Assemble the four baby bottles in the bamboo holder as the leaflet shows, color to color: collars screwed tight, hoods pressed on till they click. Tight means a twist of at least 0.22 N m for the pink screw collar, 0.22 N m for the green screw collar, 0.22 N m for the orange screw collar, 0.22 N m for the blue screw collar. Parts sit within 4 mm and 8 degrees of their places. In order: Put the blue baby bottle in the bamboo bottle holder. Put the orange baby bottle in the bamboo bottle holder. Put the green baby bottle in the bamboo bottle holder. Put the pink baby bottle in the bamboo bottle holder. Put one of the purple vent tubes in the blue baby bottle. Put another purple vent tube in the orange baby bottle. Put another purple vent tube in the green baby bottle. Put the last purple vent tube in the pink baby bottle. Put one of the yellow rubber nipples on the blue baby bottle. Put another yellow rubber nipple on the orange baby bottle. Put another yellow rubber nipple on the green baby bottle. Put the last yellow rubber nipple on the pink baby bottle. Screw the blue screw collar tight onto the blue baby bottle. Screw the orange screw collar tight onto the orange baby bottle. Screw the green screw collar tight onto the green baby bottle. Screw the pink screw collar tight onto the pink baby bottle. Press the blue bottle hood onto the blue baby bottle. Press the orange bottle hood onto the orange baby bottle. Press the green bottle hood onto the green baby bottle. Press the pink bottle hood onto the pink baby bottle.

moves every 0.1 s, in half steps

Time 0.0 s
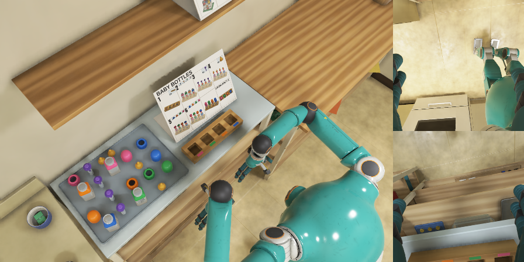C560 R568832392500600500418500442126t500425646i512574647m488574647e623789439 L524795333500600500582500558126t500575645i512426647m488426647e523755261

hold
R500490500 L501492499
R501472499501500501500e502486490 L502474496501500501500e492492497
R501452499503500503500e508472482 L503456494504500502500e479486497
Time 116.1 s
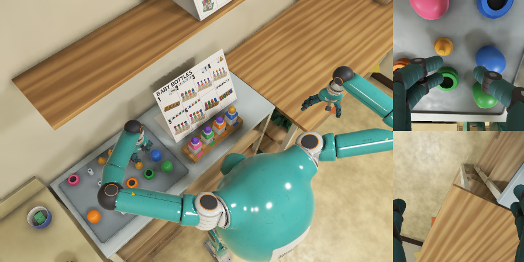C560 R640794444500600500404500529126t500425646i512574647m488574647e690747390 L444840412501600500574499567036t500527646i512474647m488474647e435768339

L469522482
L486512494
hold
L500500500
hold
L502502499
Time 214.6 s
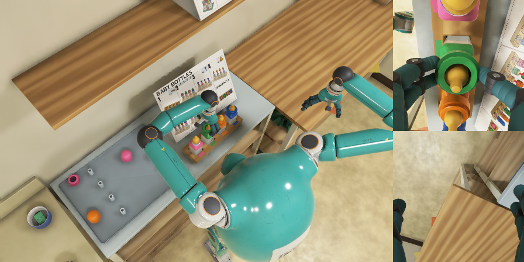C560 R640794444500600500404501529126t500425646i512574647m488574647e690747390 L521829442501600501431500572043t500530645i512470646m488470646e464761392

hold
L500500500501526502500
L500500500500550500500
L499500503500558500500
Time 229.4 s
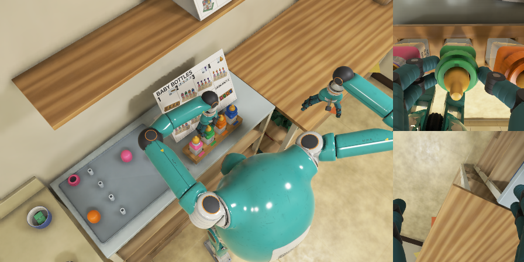C560 R640794444500600500404500529126t500425646i512574647m488574647e690747389 L521831442500600500582500558044t500530645i512470646m488469647e464768393

L502504499502612499500
L502504499502614499500
L502504499502614499500e500504500
L499504498502614499500
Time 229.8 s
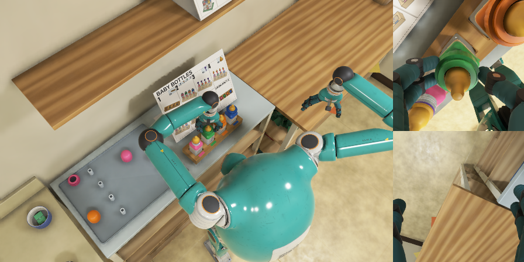C560 R640794444500600500404500529126t500425646i512574647m488574647e690747390 L522831442500600500597500476043t500531645i512470646m488469647e464770394

L499504498502614499500
L499504498501594497500
L499504498500560500500
L497504499500538500500
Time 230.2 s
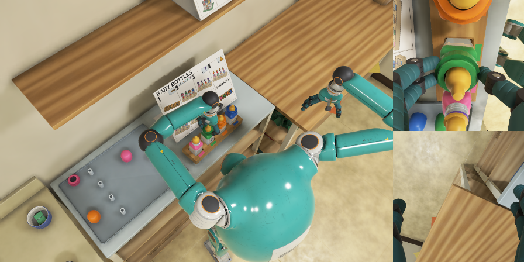C560 R640794444500600500404500529126t500425646i512574647m488574647e690747390 L522831442500600500566500425043t500530645i512470646m488470647e464771394

L497506499500532500500
L497506499500530500500
L497506499500530500500
L497506499499530498500
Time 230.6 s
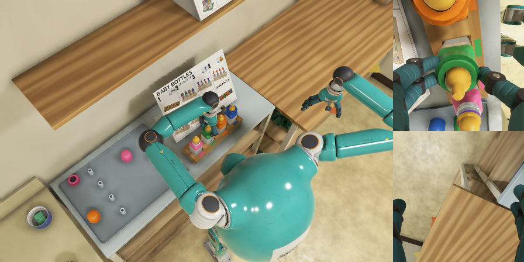C560 R640794444500600500404500529126t500425646i512574647m488574647e690747390 L522831442500600500547500412043t500530645i512470646m488470647e464772394

L497506499500532500500
L497506499500530500500
L497506499500528500500
L497506499500522500500
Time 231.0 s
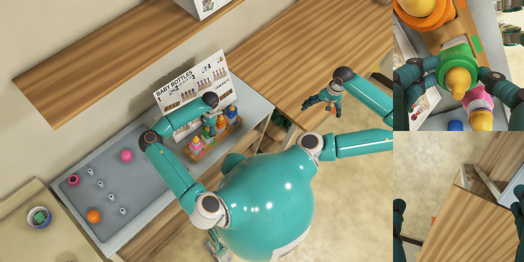C560 R640794444500600500404500529126t500425646i512574647m488574647e690747390 L522831442500600500528500404043t500530645i512470646m488470647e463773394

L497506499500516500500
L497506499500512500500
L500500500500496500500
hold
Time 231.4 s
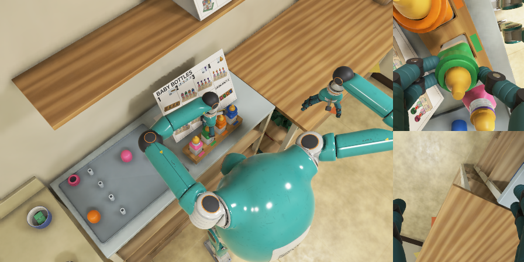C560 R640794444500600500404500529126t500425646i512574647m488574647e690747390 L522831442500600500525500403043t500531645i512470646m488470647e463773394

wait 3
L498500501t500483496i500513497m500514497
Lt500497500i500502500m500502500
Lt500501500i500499500m500499500
Lt500502500i500497500m500497500
Lt500503500i500496500m500496500
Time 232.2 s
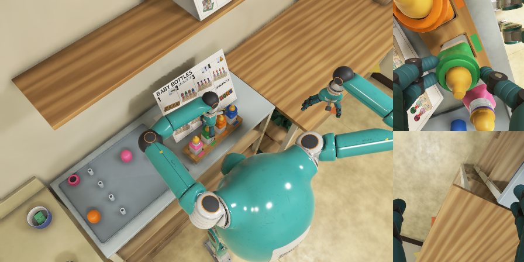C560 R640794444500600500404500529126t500425646i512574647m488574647e690747389 L522831442500600500526500403049t500534645i512468647m488467647e463773394

Lt500504500i500495500m500495500
L500500500t500504500
Lt500502500m500498500
L500496500t500501500
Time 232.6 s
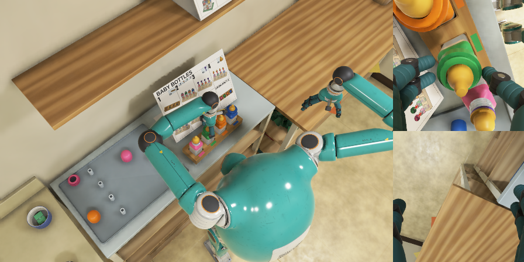C560 R640794444500600500404500529126t500425646i512574647m488574647e690747389 L522831442500600500526500403056t500537645i512464647m488464647e463773394

L500482500
L500464500
L500440500
L497422499t500499500i500501500m500501500
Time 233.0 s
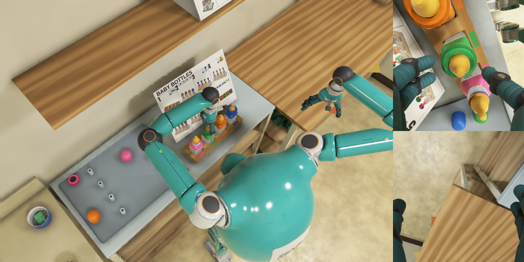C560 R640794444500600500404500529126t500425646i512574647m488574647e690747390 L522821442500600501526501403056t500537645i512464647m488464647e464768393

L484430490500494500500t500496500i500503500m500503500
L465452480500488500500t500499500i500501500m500501500
L439476464498482501500
L417492452498474501500
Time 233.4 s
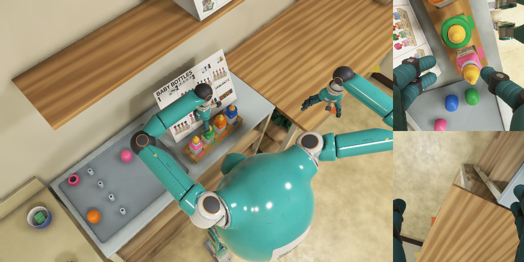C560 R640794444500600500404500529126t500425646i512574647m488574647e690747390 L512812436500600500536501407054t500536645i512465647m488465647e458762387

L401500442500470500500
L395502439500468500500
L395508439498466501500e442496399
L395514439498466501500
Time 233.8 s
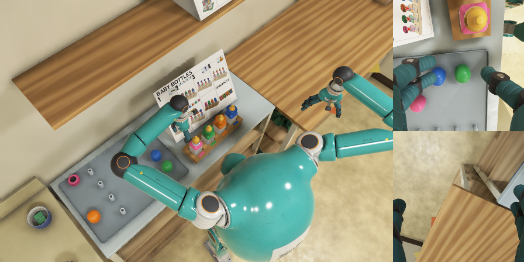C560 R640794444500600500404500529126t500425646i512574647m488574647e690747389 L489813423500600501558501419054t500536645i512465647m488465647e444763366

L398524440498468501500
L399534441498468501500
L399538441498468501500
L400538441498470501500
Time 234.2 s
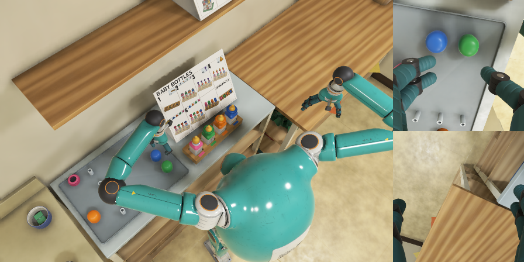C560 R640794444500600500404500529126t500425646i512574647m488574647e690747389 L466820410500600500576500435054t500536645i512465647m488465647e436765344

L400538439498470501500e493498407
L400538441499468503500
L401536442501468502500
L400538441500468500500
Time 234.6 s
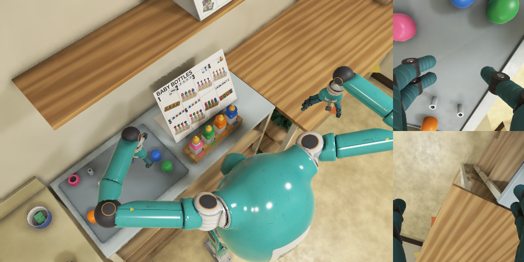C560 R640794444500600500404500529126t500425646i512574647m488574647e690747390 L444829397501600500590500456054t500536645i512465647m488465647e435765325

L400536441498468501500
L401536442499470503500
L410536447501472502500
L426532455501476502500
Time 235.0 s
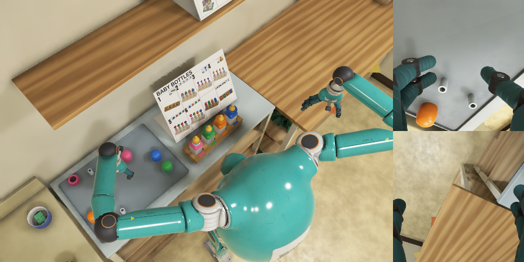C560 R640794444500600500404500529126t500425646i512574647m488574647e690747390 L424837386501600500597499477054t500536645i512465647m488465647e437765313

L449526470498484501500
L469520482498490501500
L486510494
hold
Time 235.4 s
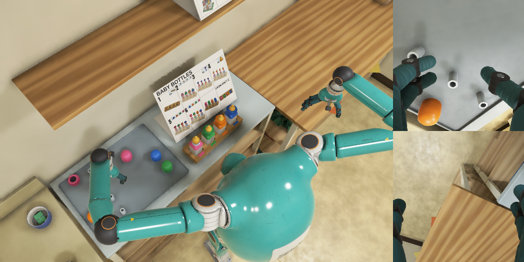C560 R640794444500600500404500529126t500425646i512574647m488574647e690747390 L418840383500600500599500483054t500536645i512465647m488465647e437766312

L502500499
hold
L500500500 B500501499
B501505489
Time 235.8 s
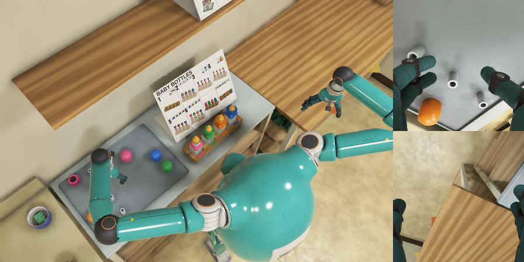C560 R640794444500600500405500530126t500425646i512574647m488574647e690747389 L418840383500600500599500483054t500536645i512465647m488465647e437766312

B502511472
B503518455
B504522447
B504521449
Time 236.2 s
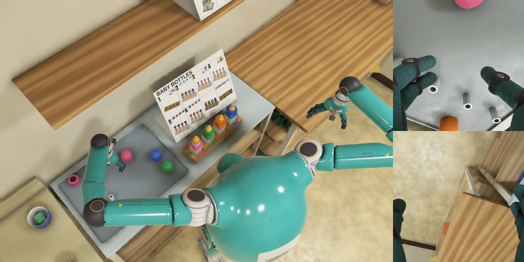C560 R644794430500600500409500542126t500425646i512574647m488574647e686747372 L415840400500600500595500469054t500536645i512465647m488465647e426766325

B503516460
B501509477
hold
hold
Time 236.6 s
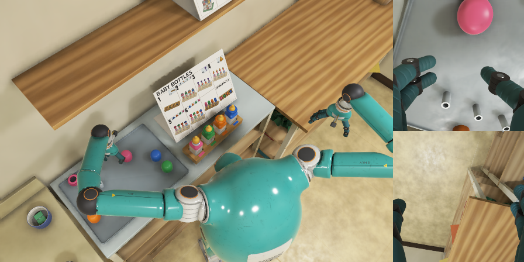C560 R645794424500600500412500548126t500425646i512574647m488574647e683747361 L414840408500600499593500464054t500536645i512465647m488465647e419766335

hold
hold
hold
hold
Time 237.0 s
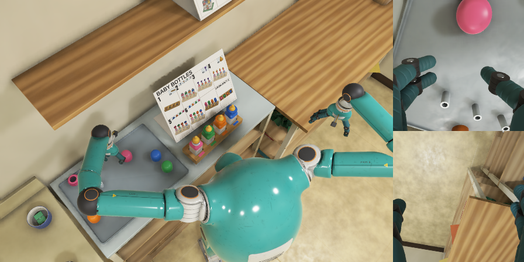C560 R645794425500600500412500548126t500425646i512574647m488574647e683747361 L415840408500600500593500464054t500536645i512465647m488465647e420766335

hold
hold
hold
L493500498500490500500
L483500495500476500500t500503500i500497500m500497500
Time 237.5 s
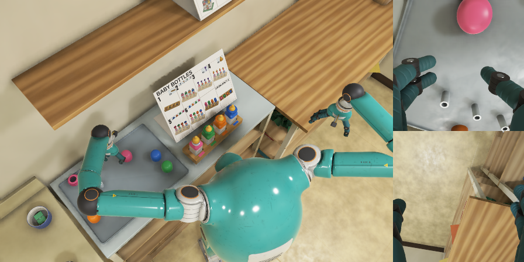C560 R645794425500600500412500548126t500425646i512574647m488574647e683747361 L414840408500600500594500467054t500536645i512465647m488465647e420766334

L471500489500460500500
L463500486500448500500
L456502483500438500500
L454502483500434500500
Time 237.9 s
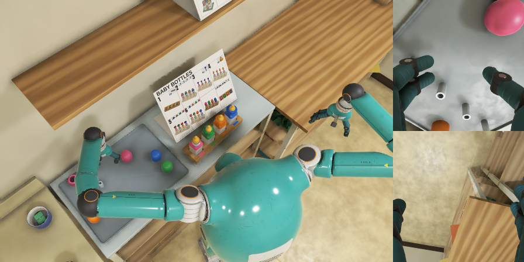C560 R645794425500600500412500548126t500425646i512574647m488574647e683747361 L408840406500600500600500498059t500539645i512463647m488462647e420766333

L451502483500432503500
L451502483500432503500
L452504481500432500500
L452504481500432500500
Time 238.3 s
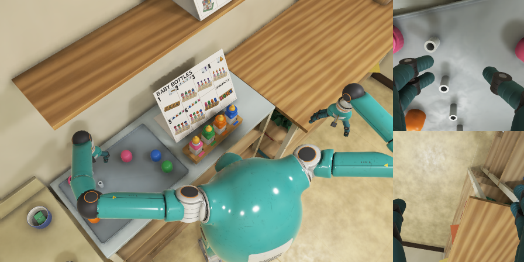C560 R645794425500600500412500548126t500425646i512574647m488574647e683747361 L397841402500600500588500548059t500539645i512462647m488462647e420766332

L454502483500432500500
L454502483500432500500
L454502483500432503500
L452502484500432503500
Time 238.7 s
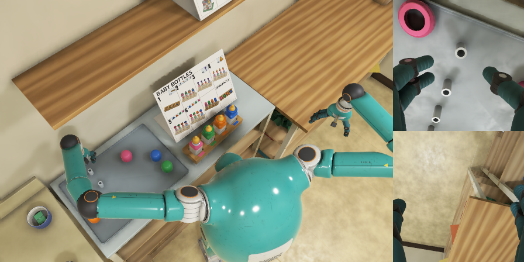C560 R645794425500600500412500548126t500425646i512574647m488574647e683747361 L385842398500600500546500589059t500539645i512462647m488462647e420768333

L451502483500432500500
L452504481500432500500e498504514
L454504483498434501500
L455502485498436501500
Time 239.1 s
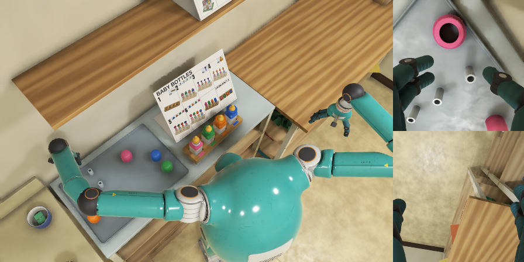C560 R645794425500600500412500548126t500425646i512574647m488574647e683747361 L374842394500600500496500600059t500539645i512462647m488462647e419769336

L462506484500444500500
L467508488501454502500
L475508491501464502500
L483506495500476500500
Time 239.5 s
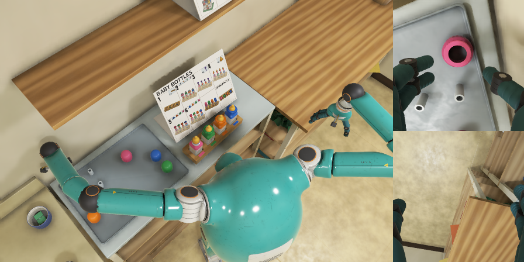C560 R645794425500600500412500548126t500425646i512574647m488574647e683747361 L367844392500600501460499592059t500539645i512462647m488462647e419772339

L490504497498488501500
hold
L501500502500500500500
hold
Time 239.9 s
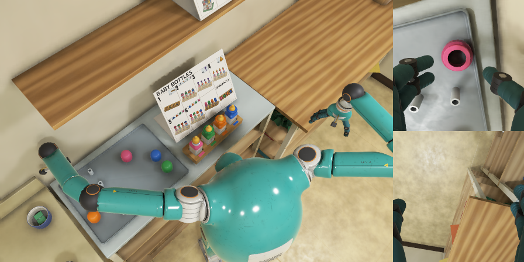C560 R645794425500600500412500548126t500425646i512574647m488574647e683747361 L366844391500600500455500589059t500539645i512462647m488462647e419773340

L500502500
L500518500
L502538499
L502550499
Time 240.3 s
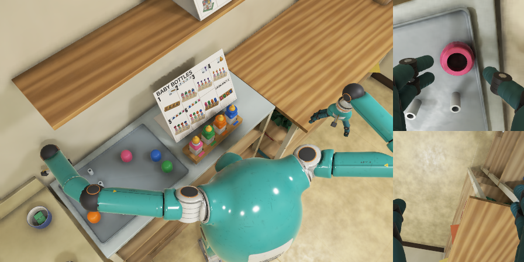C560 R645794425500600500412500548126t500425646i512574647m488574647e683747361 L366848391500600500455500590059t500539645i512462647m488462647e419774340

L503552500
L503542500
L502528499
L500514497
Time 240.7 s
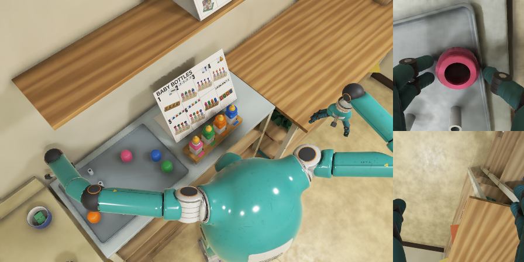C560 R645794425500600500412500548126t500425646i512574647m488574647e683747361 L366858391500600500456500590059t500539645i512462647m488462647e418778341

hold
hold
Lt500496500i500504500m500504500
Lt500495500i500505500m500505500
Lt500495500i500505500m500505500
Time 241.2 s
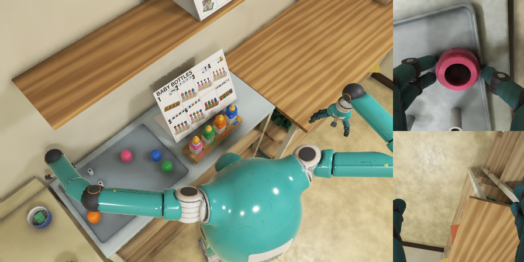C560 R645794425500600500412500548126t500425646i512574647m488574647e683747361 L366858391500600500456500590054t500537646i512466647m488465647e418778341

Lt500501500i500505500m500505500
Li500505500m500505500
Li500505500m500505500
L500500500i500505500m500506500
Li500501500m500506500
Lt500496499i500502499m500503499
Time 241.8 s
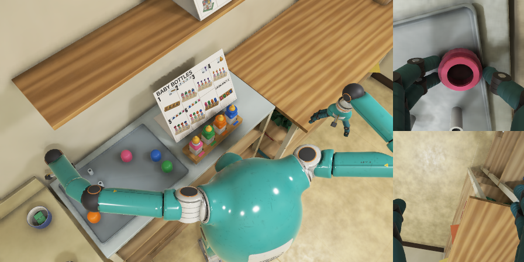C560 R645794425500600500412500548126t500425646i512574647m488574647e683747361 L367858391500600500456500590050t500538646i512471647m488472647e418778341

Lt500487498i500509498m500508498
Lt500477495i500516496m500515495
Lt500473492i500521494m500521493
hold
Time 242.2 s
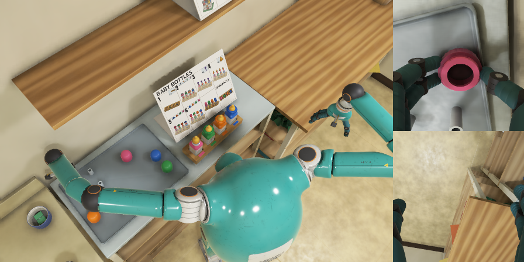C560 R645794425500600500412500548126t500425646i512574647m488574647e683747361 L367858391500600500456500590044t500534645i512473646m488473646e418778341

Lt500473492i500522493m500523493
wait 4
L500504500
hold
hold
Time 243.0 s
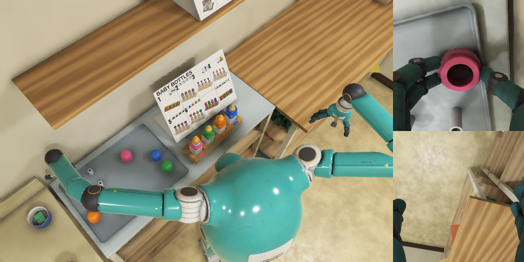C560 R645794425500600500412500548126t500425646i512574647m488574647e683747361 L367858391500600501455499590043t500533645i512473646m488473646e418778341

L500486500
L501466502
L511446504
L529436508500498500500
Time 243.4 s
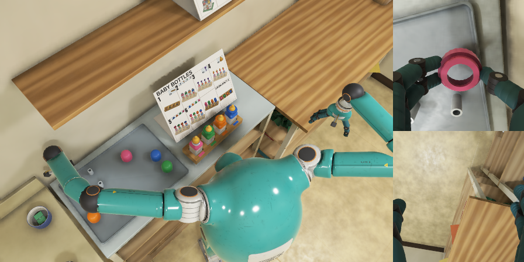C560 R645794425500600500412500548126t500425646i512574647m488574647e683747361 L368849392500600500455500589043t500533645i512473646m488473646e419775339

L558442515500496500500
L584458523499494498500
L602468529499494498500
L612470532500494500500
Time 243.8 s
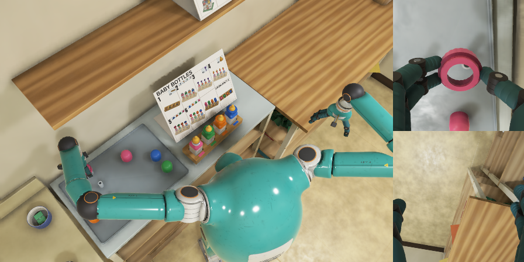C560 R645794425500600500412500548126t500425646i512574647m488574647e683747361 L388840397500600500452500588043t500533645i512473646m488473646e420766331

L616468534500492500500
L614470532499492498500
L616470534499492498500
L617470533499492498500e501486512
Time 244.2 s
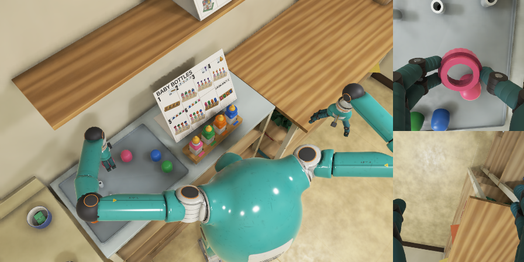C560 R645794425500600500412500548126t500425646i512574647m488574647e683747361 L413833403499600500446499584043t500533645i512473646m488473646e421762329

L618468534500492497500
L614470532500492497500
L616470531499494498500
L617470533499494498500
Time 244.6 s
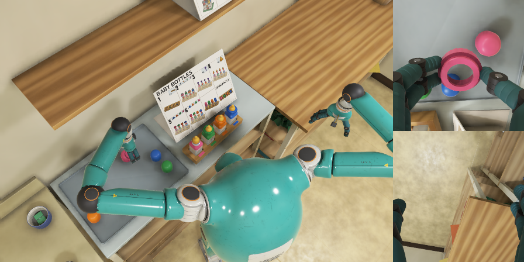C560 R645794425500600500412500548126t500425646i512574647m488574647e683747361 L439826410499600500442499582043t500533645i512473646m488473646e421761335

L616470534500492497500
L616470534500492497500
L617468533499492498500e510494584
L617468533499492498500
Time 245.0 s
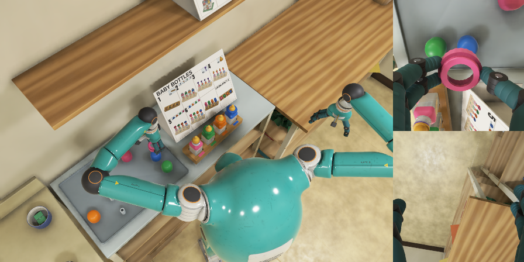C560 R645794425500600500412500548126t500425646i512574647m488574647e683747361 L465819416499600500437499578043t500533645i512473646m488473646e422762351

L617468533499492498500
L617472533499494498500
L617474533499494498500
L616478531500492497500
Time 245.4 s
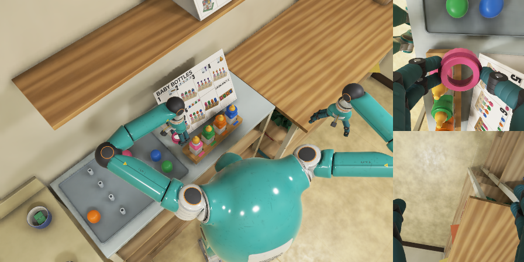C560 R645794425500600500412501548126t500425646i512574647m488574647e683747361 L487814422499600500434500575043t500533645i512473646m488473646e430760374

L606490528502492499500
L588504525500494500500e552492573
L559516517
L532522508
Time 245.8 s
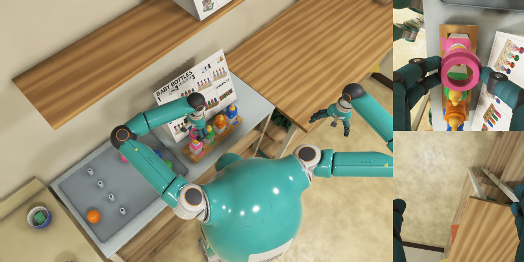C560 R645794425500600500412501548126t500425646i512574647m488574647e683747361 L507814427499600500431500572043t500533645i512473646m488473646e441759390

L512514503502498499500
hold
L500500500
hold
L500502500
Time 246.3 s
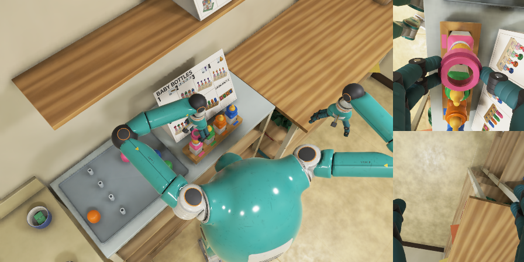C560 R645794425500600500412500548126t500425646i512574647m488574647e683747361 L508816427500600500430500571043t500533645i512473646m488473646e442760392

L496512498
L493526498
L496540498
L499548498
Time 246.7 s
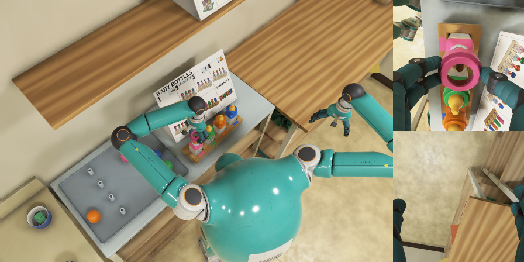C560 R645794425500600500412500548126t500425646i512574647m488574647e683747361 L507821427500600500430500572043t500533645i512473646m488473646e441763392

L500544500
L500536500
L500526500
L500518500
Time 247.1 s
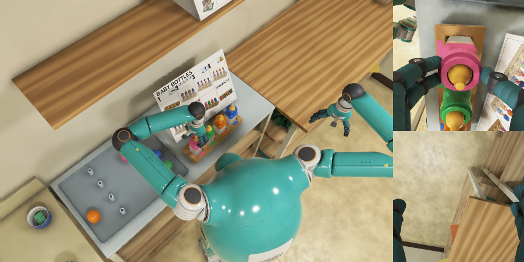C560 R645794425500600500412500548126t500425646i512574647m488574647e683747361 L507829427500600500430500572043t500533645i512473646m488473646e440767392

L500508500
hold
hold
L497506500500548500500
